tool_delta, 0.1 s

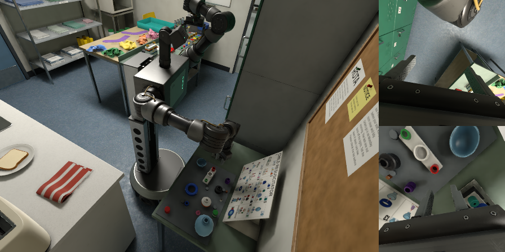R 278 959 701, 0 100 0, -49 0 87, 39. L 68 446 1335, 0 99 16, -97 -4 24, 110. Base. Camera 1807, 6 69 72, 100 -9 0

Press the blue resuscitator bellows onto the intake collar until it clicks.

R542462489500500500500 L500500500 B500500500
